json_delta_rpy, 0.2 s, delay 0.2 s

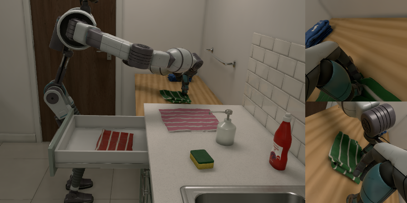R 751 -223 941, 0 2 -100, 18 98 2, 46, tips 22 25 153, 29 91 154, 6 91 154. L 838 38 821, 2 1 -100, -57 -82 -2, 5, tips 22 -48 151, 30 -72 153, 6 -75 153. Base. Camera 95 -2014 1503, 22 92 -33, 98 -22 5

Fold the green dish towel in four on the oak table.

{"left": {"position": {"x": -0.3, "y": -0.1, "z": 5.6}, "grip": 0.00, "thumb": {"thumb_x": 0.1, "thumb_y": -1.1, "thumb_z": 0.0}}}
